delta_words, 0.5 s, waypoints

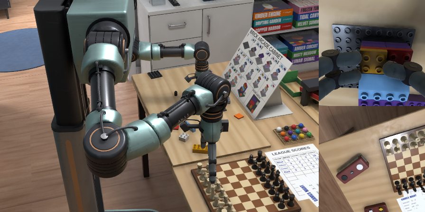R 114 782 930, 0 100 0, 0 0 100, 126, tips 0 -75 146, 12 74 147, -12 74 147. L 162 1034 1676, 3 100 1, -34 1 94, 23, tips 0 21 130, 12 -19 131, -12 -19 130. Base. Camera 1107, -2 54 84, 100 3 0

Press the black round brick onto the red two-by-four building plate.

R right 0 tipaway 0 L left 15 up 15 away 15 open 3t500502500i500498500m500498500 B500500500
